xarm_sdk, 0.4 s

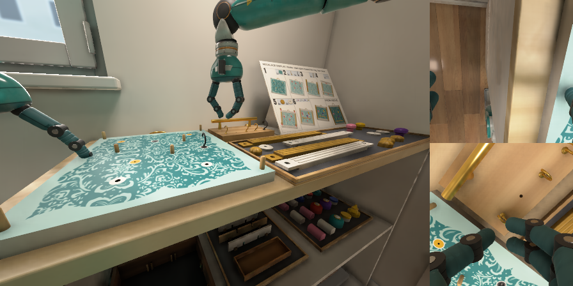R 565 -234 883, 1 -1 -100, -70 -71 0, 10, tips 0 -15 144, 12 12 146, -12 12 146. L 504 167 817, 2 -16 -99, 2 -99 16, 126, tips 0 75 145, 12 -74 147, -12 -74 147. Base. Head -23 17. Camera 176 -36 924, 88 -37 -29, -39 -92 0
right.set_servo_cartesian([565.1, -234.4, 883.2, 180.0, -0.4, -44.5])
right.set_gripper_position(69)
right.move_thumb(0.0, -15.0, 144.4)
right.move_index(11.5, 12.4, 145.7)
right.move_middle(-11.5, 12.2, 145.9)
left.set_servo_cartesian([503.7, 167.4, 817.5, 170.6, -1.0, 1.1])
left.set_gripper_position(850)
left.move_thumb(0.0, 75.3, 145.2)
left.move_index(11.5, -74.1, 146.5)
left.move_middle(-11.5, -74.1, 146.5)
base.move(0.0, 0.0, 0.0)
head.move(-22.8, 17.2)

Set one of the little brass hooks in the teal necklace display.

right.set_servo_cartesian([562.2, -233.4, 871.7, 179.9, -0.4, -44.6])
right.set_gripper_position(97)
right.move_thumb(0.0, -16.1, 145.9)
right.move_index(11.5, 15.0, 146.5)
right.move_middle(-11.5, 14.9, 146.6)
left.set_servo_cartesian([502.3, 169.9, 803.4, 174.4, -0.2, 1.3])
left.set_gripper_position(788)
left.move_thumb(0.0, 60.8, 150.0)
base.move(0.0, 0.1, 0.0)
head.move(-22.7, 17.2)
